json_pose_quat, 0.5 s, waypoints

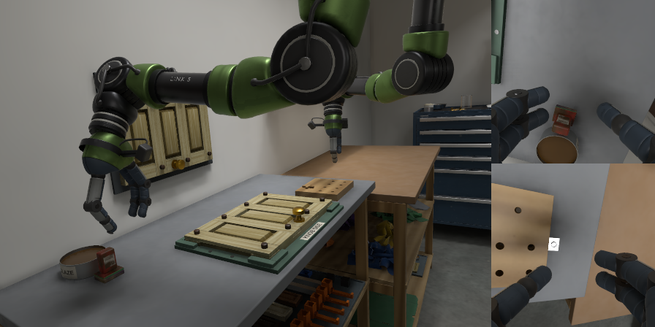R 390 -439 102, 9 -33 -94, 23 -91 35, 42, tips 0 -30 145, 12 29 146, -12 29 147. L 506 342 134, -1 -8 -100, -15 99 -8, 46, tips 0 32 145, 12 -31 146, -12 -31 146. Base. Camera 3 678 320, 56 -81 -19, -83 -55 -9
{"right": {"position": [0.390, -0.439, 0.102], "rotation": [0.174, 0.977, 0.124, 0.025], "gripper": 0.042, "thumb": [0.000, -0.030, 0.145], "index": [0.012, 0.029, 0.146], "middle": [-0.012, 0.029, 0.147]}, "left": {"position": [0.506, 0.342, 0.134], "rotation": [0.007, 0.074, -0.996, 0.041], "gripper": 0.046, "thumb": [0.000, 0.032, 0.145], "index": [0.012, -0.031, 0.146], "middle": [-0.012, -0.031, 0.146]}, "base": [0.000, 0.000, 0.000]}

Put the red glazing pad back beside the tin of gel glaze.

{"right": {"position": [0.391, -0.440, 0.102], "rotation": [0.171, 0.978, 0.117, 0.023], "index": [0.012, 0.030, 0.146]}, "left": {"position": [0.484, 0.342, 0.142], "rotation": [0.012, 0.074, -0.996, 0.043], "index": [0.012, -0.032, 0.146]}}
